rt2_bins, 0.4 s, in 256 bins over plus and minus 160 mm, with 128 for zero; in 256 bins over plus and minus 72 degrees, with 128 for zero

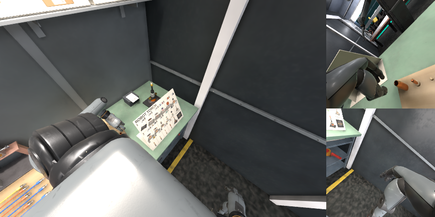R 285 -199 944, 0 1 -100, 100 0 0, 96, tips 17 -13 122, 29 106 123, 6 107 125, -18 107 121. L 201 549 919, 22 -7 -97, -12 99 -10, 20, tips 17 -29 124, 25 -65 125, 6 -65 125, -13 -40 66. Base. Head 40 52. Camera 104 49 1655, 48 40 -78, 64 -77 0

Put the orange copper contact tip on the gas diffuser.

0 128 128 128 128 128 128 0 128 128 128 128 128 128 128 128 128 128 128 128 128 128 128 128 128 128 200 128 128 128 128 128 128 128 128 128 128 128 128 76 128 128 128 128
